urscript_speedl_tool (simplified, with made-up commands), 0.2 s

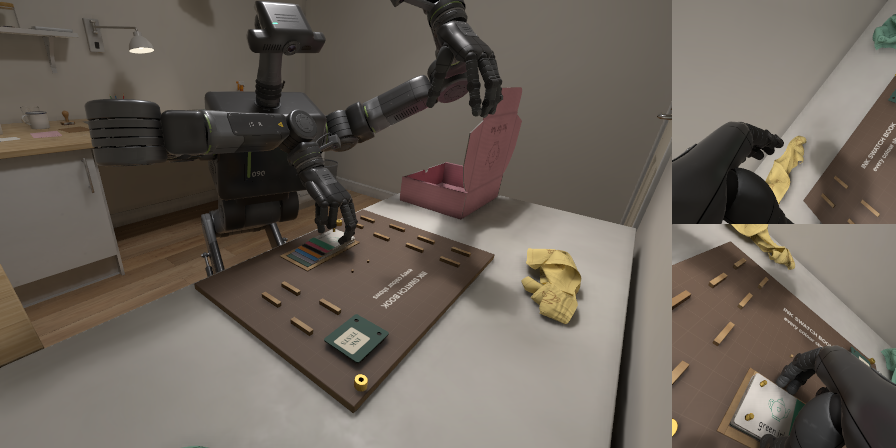R 7 319 656, 0 100 -3, 73 -1 -68, 51, tips 15 14 124, 23 80 125, 6 80 125, -10 40 64, -22 40 58. L 215 54 653, 0 100 0, -47 0 88, 96, tips 15 12 123, 21 -106 124, 4 -106 125, -13 -107 122, -28 -104 102. Camera 1121, 2 42 91, 100 -4 0

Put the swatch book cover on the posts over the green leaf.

right: speedl(in_tool([-0.003, 0.001, -0.004, 0.00, 0.00, 0.00]), a=5)
right: rq_move(119)
right: set_thumb([0.000, 0.000, 0.000])
right: set_index([0.000, 0.000, 0.000])
right: set_middle([0.000, 0.000, 0.000])
right: set_ring([0.000, 0.001, 0.007])
right: set_little([0.000, 0.000, 0.000])
left: speedl(in_tool([0.000, 0.000, 0.000, 0.00, 0.00, 0.00]), a=5)
left: rq_move(0)
left: set_thumb([0.000, 0.000, 0.000])
left: set_index([0.000, 0.000, 0.000])
left: set_middle([0.000, 0.000, 0.000])
left: set_ring([0.000, 0.000, 0.000])
left: set_little([0.000, 0.000, 0.000])
